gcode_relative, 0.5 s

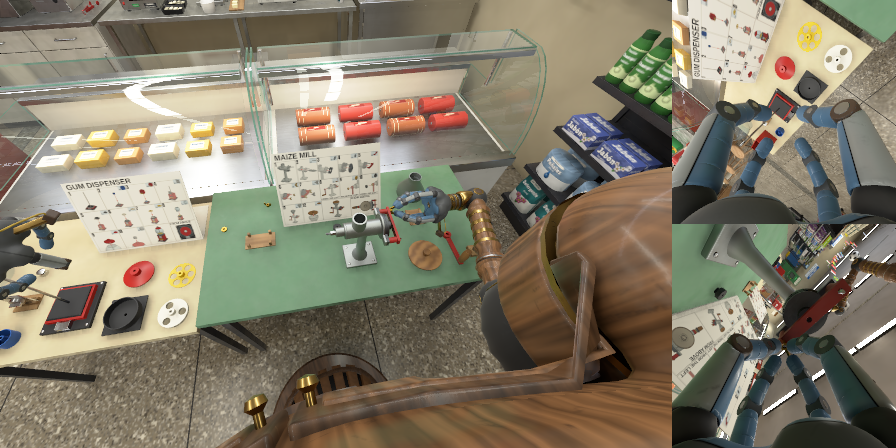R 545 -418 189, 17 99 0, 3 -1 100, 18, tips 0 -19 178, 19 0 179, 0 18 179, -19 0 179. L 564 518 385, 37 21 -91, -35 -87 -34, 56, tips 0 38 179, 37 0 179, 0 -38 179, -37 0 179. Base. Camera 102 -24 900, 53 -19 -82, -34 -94 0

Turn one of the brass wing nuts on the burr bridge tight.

T1 G91 G1 X3.7 Y20.4 Z0.0 A-3.7 B-20.0 C0.7 S17.4
T2 G91 G1 X0.0 Y0.0 Z0.0 A0.0 B0.0 C0.0 S56.1
